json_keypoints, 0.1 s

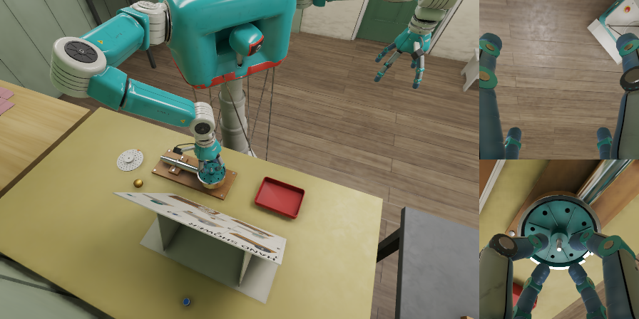R 377 -250 101, 0 0 -100, -55 83 0, 33, tips 0 -23 123, 23 0 123, 0 23 123, -23 0 123. L 467 345 326, 0 0 -100, 0 -100 0, 126, tips 0 73 123, 73 0 123, 0 -73 123, -73 0 123. Base. Camera 860 -362 792, -54 24 -81, 44 90 -2
{"right": {"points": [376.2, -250.2, 221.1, 391.4, -271.9, 101.1, 362.1, -227.9, 101.0], "thumb": [0.0, -23.2, 123.3], "index": [22.6, 0.0, 123.3], "middle": [0.0, 23.2, 123.4], "ring": [-23.0, 0.0, 123.1]}, "left": {"points": [467.2, 345.0, 445.8, 467.0, 271.9, 325.8, 467.1, 418.0, 325.8], "thumb": [0.0, 72.7, 123.1], "index": [72.8, 0.0, 123.1], "middle": [0.0, -72.8, 123.1], "ring": [-72.8, 0.0, 123.1]}, "base": [0.0, 0.0, 0.000]}

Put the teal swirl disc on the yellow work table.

{"right": {"points": [376.2, -250.8, 201.3, 390.7, -271.5, 81.3, 362.7, -229.5, 81.3], "thumb": [0.0, -20.7, 123.3], "index": [20.3, 0.0, 123.4], "middle": [0.0, 20.8, 123.5], "ring": [-21.0, 0.0, 123.1]}, "left": {"points": [467.3, 344.9, 445.7, 467.2, 271.8, 325.7, 467.2, 417.9, 325.7]}}
